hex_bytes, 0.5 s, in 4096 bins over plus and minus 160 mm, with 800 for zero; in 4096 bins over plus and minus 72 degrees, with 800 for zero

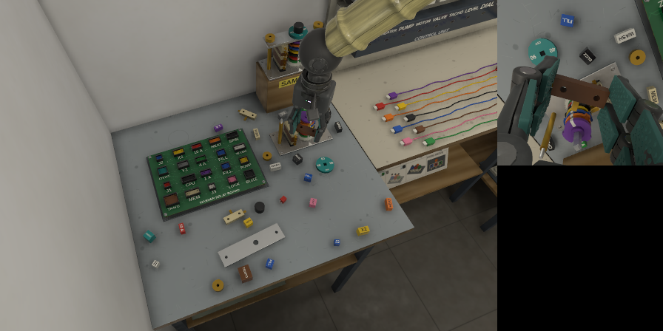R 135 711 569, 1 100 -1, -91 1 42, 51. Base. Camera 1679, -1 84 54, 100 2 0

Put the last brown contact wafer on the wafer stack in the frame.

5FCA7C8AA7FD7F7C64A15800800800
